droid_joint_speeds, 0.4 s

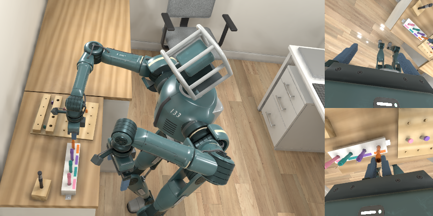R joints 92 38 -97 100 -90 84 -97, 464 -151 146, 0 0 -100, -35 -94 0, 14. L joints 148 39 -125 84 -49 101 -144, 440 253 451, 0 0 -100, 0 -100 0, 110. Torso joints 403. Base. Camera 734 791 1428, -41 -55 -72, -89 42 19

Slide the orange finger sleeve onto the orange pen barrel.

[-0.09, 0.00, -0.04, -0.02, -0.09, -0.09, 0.00, 1.00, 0.00, 0.00, 0.00, 0.00, 0.00, 0.00, 0.00, 0.00, 0.000, 0.000, 0.000, 0.000]
